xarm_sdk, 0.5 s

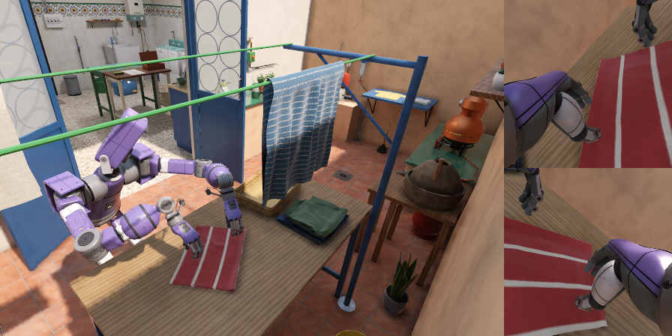R 627 -13 93, 5 0 -100, 100 -2 5, 49, tips 15 15 125, 21 79 125, 4 79 126, -12 80 122. L 682 180 92, 5 -2 -100, -86 51 -5, 49, tips 15 -15 125, 21 -78 125, 4 -79 126, -13 -79 121. Base. Camera 1284 -628 995, -46 73 -50, 84 55 4
right.set_servo_cartesian([626.7, -13.3, 92.7, 176.9, -0.1, 89.1])
right.set_gripper_position(438)
right.move_thumb(14.6, 14.7, 124.6)
right.move_index(21.4, 78.9, 125.4)
right.move_middle(3.7, 79.3, 125.8)
right.move_ring(-12.4, 79.7, 121.7)
left.set_servo_cartesian([681.7, 179.6, 92.4, -177.0, 0.3, -120.8])
left.set_gripper_position(431)
left.move_thumb(15.2, -14.9, 124.6)
left.move_index(21.5, -78.3, 125.4)
left.move_middle(3.9, -78.8, 125.8)
left.move_ring(-12.7, -79.2, 121.5)
base.move(0.0, 0.0, 0.0)

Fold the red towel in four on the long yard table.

right.set_servo_cartesian([626.8, -12.4, 92.6, 177.0, 0.0, 89.0])
right.set_gripper_position(441)
right.move_thumb(14.8, 14.8, 124.6)
right.move_index(21.3, 78.4, 125.5)
right.move_middle(3.7, 79.4, 125.7)
right.move_ring(-12.4, 79.2, 121.7)
left.set_servo_cartesian([681.8, 180.5, 92.1, -176.9, 0.3, -120.7])
left.set_gripper_position(433)
left.move_thumb(15.5, -14.9, 124.6)
left.move_index(21.4, -78.5, 125.5)
left.move_middle(3.9, -78.0, 125.7)
base.move(16.6, 83.8, -9.1)
